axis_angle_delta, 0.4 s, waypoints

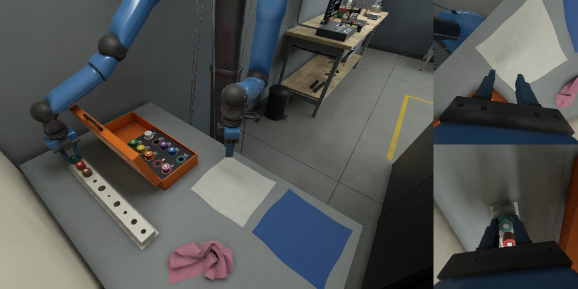R 615 -373 55, 0 0 -100, -96 29 0, 31. L 397 210 152, 0 0 -100, 90 43 0, 45. Base. Camera 937 364 701, -68 -25 -69, -38 92 4

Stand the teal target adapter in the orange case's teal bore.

right position: 0.1 0.0 1.2; gripper: 0.0
left position: 0.0 0.0 0.0
base: 0.0 0.0 0.0
